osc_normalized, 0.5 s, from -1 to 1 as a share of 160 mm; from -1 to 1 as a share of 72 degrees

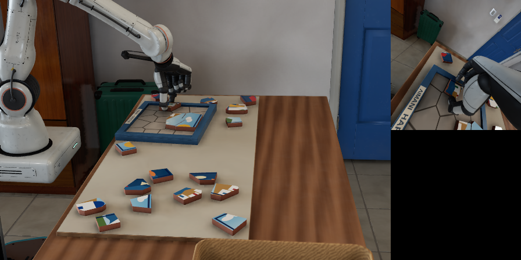R 500 227 44, 1 2 -100, 17 99 2, 34, tips 20 27 167, 22 103 167, 9 62 103, -14 57 90, -31 56 81. Base. Camera 847 -1635 697, -13 92 -37, 99 12 -3

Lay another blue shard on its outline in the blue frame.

[0.024, 0.002, 0.079, 0.000, 0.000, 0.000, 0.38, 0.003, -0.012, 0.000, -0.007, 0.023, 0.005, 0.000, -0.001, 0.011, 0.000, 0.004, 0.013, 0.008, -0.009, 0.014, 0.000, 0.000, 0.000]
